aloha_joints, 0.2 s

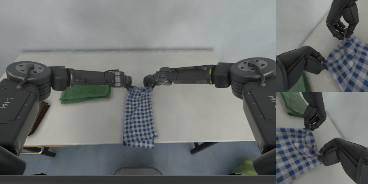R joints 81 25 -118 79 55 -26 48, 585 -61 857, 0 0 -100, 82 57 0, 0, tips 15 38 102, 18 50 105, 3 49 105, -11 44 102, -23 45 92. L joints 78 23 -114 82 40 -43 77, 585 57 856, -1 0 -100, -97 23 1, 0, tips 13 -36 102, 19 -47 106, 3 -45 104, -11 -41 102, -23 -43 92. Torso joints 794. Base. Head 0 54. Camera 128 0 1454, 58 0 -81, 0 -100 0
[1.365, 0.398, -1.990, 1.432, 0.694, -0.756, 1.348, 0.00, 0.013, -0.036, 0.102, 0.019, -0.047, 0.106, 0.003, -0.045, 0.104, -0.011, -0.041, 0.102, -0.023, -0.043, 0.092, 1.414, 0.430, -2.064, 1.380, 0.962, -0.453, 0.839, 0.00, 0.015, 0.038, 0.102, 0.018, 0.050, 0.105, 0.003, 0.049, 0.105, -0.011, 0.044, 0.102, -0.023, 0.045, 0.092, 0.794, 0.000, 0.000, 0.000, 0.000, 0.948]

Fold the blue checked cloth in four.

[1.389, 0.391, -1.995, 1.392, 0.753, -0.708, 1.270, 0.00, 0.015, -0.051, 0.096, 0.017, -0.034, 0.100, 0.003, -0.042, 0.103, -0.011, -0.042, 0.102, -0.023, -0.043, 0.092, 1.402, 0.432, -2.034, 1.387, 0.904, -0.496, 0.906, 0.00, 0.015, 0.049, 0.097, 0.017, 0.039, 0.101, 0.004, 0.044, 0.103, -0.011, 0.045, 0.102, -0.023, 0.046, 0.092, 0.794, 0.000, 0.000, 0.000, 0.000, 0.947]
